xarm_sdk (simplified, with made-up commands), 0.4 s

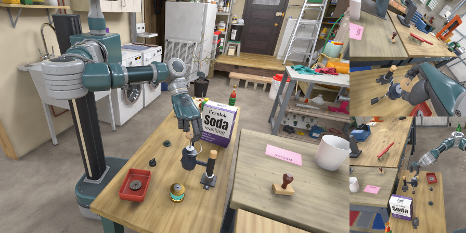R 535 -365 186, 8 0 -100, 53 -85 5, 35, tips 15 27 124, 24 77 125, 7 78 125, -10 42 56, -22 41 51. Camera 539 -923 558, -10 87 -49, 99 14 5
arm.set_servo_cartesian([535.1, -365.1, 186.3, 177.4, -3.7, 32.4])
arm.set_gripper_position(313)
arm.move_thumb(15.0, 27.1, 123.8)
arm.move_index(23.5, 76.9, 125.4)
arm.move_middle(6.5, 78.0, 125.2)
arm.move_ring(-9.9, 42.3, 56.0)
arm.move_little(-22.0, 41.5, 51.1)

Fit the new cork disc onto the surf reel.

arm.set_servo_cartesian([535.2, -365.3, 143.9, 177.4, -3.7, 32.4])
arm.set_gripper_position(184)
arm.move_thumb(15.5, 37.3, 122.0)
arm.move_index(23.4, 71.6, 125.2)
arm.move_middle(6.5, 73.6, 123.6)
arm.move_ring(-10.1, 41.7, 56.5)
arm.move_little(-21.7, 41.5, 51.0)
